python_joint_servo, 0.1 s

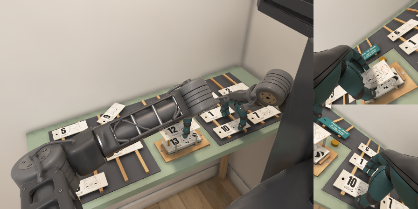R joints 19 36 -23 123 26 -86 31, 512 -206 872, 2 1 -100, 99 12 2, 61, tips 15 8 124, 24 84 125, 7 85 125, -10 40 66. L joints 70 19 -79 107 34 -98 85, 512 -17 905, 2 1 -100, -99 -12 -2, 48, tips 15 -13 125, 23 -76 126, 7 -76 126, -10 -40 64. Torso joints 365. Base. Camera -22 193 1469, 75 -20 -63, -31 -95 -6
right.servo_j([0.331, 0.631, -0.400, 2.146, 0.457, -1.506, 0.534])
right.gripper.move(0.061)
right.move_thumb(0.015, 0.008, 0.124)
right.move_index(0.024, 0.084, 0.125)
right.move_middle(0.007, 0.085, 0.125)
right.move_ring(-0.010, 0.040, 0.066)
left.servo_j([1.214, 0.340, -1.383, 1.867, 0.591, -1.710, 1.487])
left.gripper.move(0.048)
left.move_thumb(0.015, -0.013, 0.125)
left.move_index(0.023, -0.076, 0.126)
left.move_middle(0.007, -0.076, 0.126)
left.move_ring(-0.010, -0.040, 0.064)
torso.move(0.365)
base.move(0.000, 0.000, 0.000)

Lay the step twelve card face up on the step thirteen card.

right.move_index(0.024, 0.085, 0.125)
right.move_ring(-0.010, 0.040, 0.065)
left.servo_j([1.202, 0.317, -1.393, 1.839, 0.571, -1.695, 1.491])
left.gripper.move(0.033)
left.move_thumb(0.015, -0.016, 0.124)
left.move_index(0.023, -0.075, 0.126)
left.move_middle(0.007, -0.074, 0.126)
